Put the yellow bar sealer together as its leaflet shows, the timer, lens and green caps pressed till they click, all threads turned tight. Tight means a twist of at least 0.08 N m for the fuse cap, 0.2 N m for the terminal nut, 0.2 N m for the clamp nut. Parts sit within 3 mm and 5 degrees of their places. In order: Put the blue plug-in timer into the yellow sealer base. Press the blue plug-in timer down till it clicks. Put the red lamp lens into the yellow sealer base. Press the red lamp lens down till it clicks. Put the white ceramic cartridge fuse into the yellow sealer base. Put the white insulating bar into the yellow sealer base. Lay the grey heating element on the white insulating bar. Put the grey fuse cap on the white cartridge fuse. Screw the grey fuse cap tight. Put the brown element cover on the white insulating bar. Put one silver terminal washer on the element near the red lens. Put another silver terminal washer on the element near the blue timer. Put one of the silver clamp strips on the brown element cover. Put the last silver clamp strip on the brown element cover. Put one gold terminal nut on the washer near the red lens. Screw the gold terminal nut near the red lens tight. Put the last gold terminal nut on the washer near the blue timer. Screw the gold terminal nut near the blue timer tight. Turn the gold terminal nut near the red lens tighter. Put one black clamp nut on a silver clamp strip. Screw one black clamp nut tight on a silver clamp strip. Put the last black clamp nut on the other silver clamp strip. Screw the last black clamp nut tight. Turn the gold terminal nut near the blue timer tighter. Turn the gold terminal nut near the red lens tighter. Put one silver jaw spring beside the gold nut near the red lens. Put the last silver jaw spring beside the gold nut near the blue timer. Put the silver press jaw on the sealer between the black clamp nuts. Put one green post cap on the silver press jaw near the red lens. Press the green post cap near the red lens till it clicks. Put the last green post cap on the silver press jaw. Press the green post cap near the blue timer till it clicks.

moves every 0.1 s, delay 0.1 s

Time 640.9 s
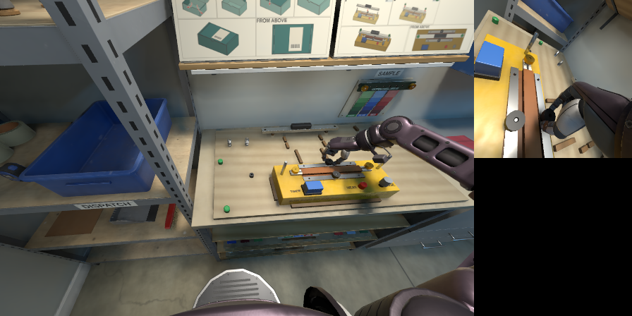C549 R586609339500600500420500560014t514521604i513556606m506538558r491535552l482534547e612556262

Rt498497500i502503500
Rt491499500i507501500
Rt486503500i513497500
Rt485506500i514494500
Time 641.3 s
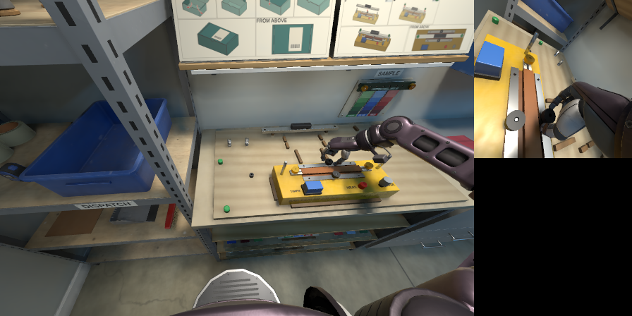C549 R586609339500600500420500560017t507519604i519558606m506538558r491535552l482534547e612556262

Rt491508500i508493500
Rt500510500i500490499
Rt508512499i494488497
Rt510512498i493488496
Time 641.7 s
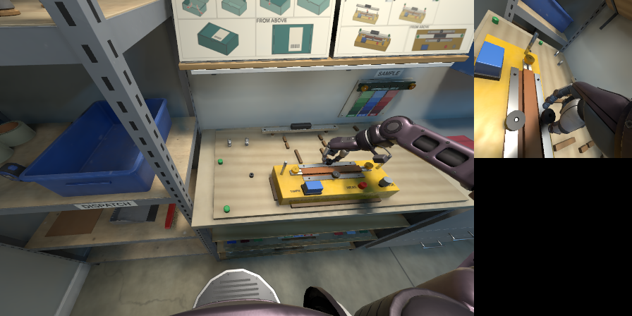C549 R586609339500600500420500560004t500527605i526549605m506538558r491535552l482534547e612556262

Rt510507499i494491497
Rt510507499
Rt510507498i494492496
Rt511507498i494492496
Rt512508497i493491496
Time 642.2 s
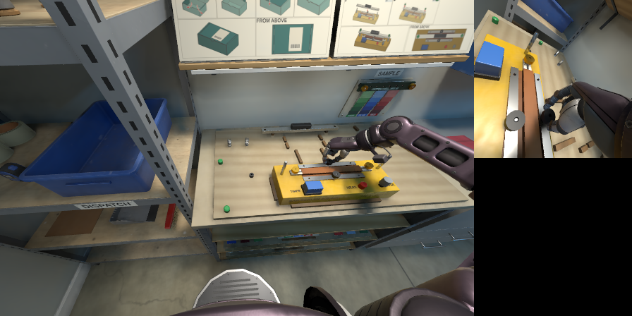C549 R586609339500600500420500560006t503526604i523551605m506538558r491535552l482534547e612556262

Rt512509497i493491496
Ri494490496
Rt510512496
hold
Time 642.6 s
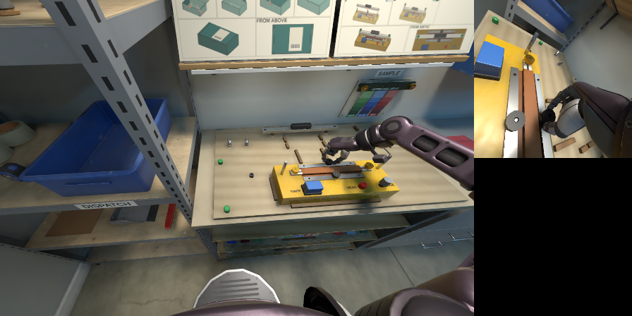C549 R586609339500600500420500559012t510522604i515554605m506538558r491535552l482534547e612556262

Rt504498500i498502500
Rt502495500i498505500
Rt500495500i499504500
Rt494497500i505502500
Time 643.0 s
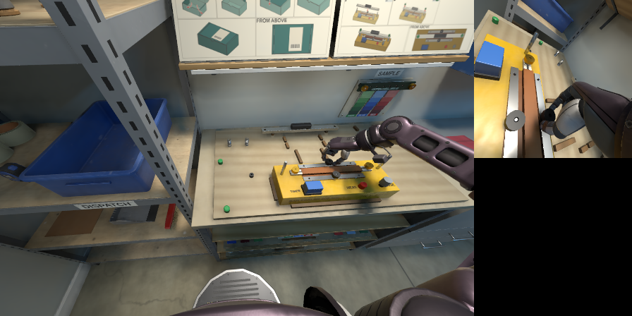C549 R586609339500600500420500560016t515520604i512557605m506538558r491535552l482534547e612556262

Rt488501500i512498500
Rt485506500i515495500
Rt488508500i510493500
Rt496509500i503492499
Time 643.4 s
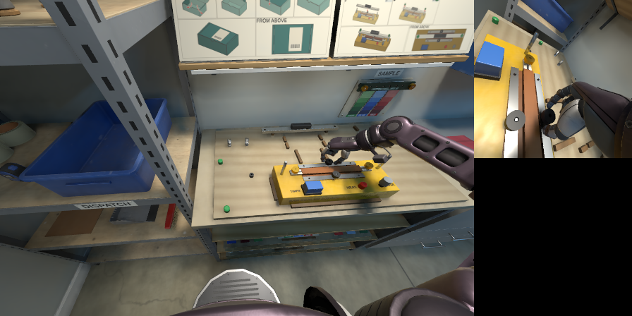C549 R586609339500600500420500560014t502521604i525556606m506538558r491535552l482534547e612556262

Rt505511499i496489498
Rt509512498i493488496
Rt510507499i494491497
Rt510507499
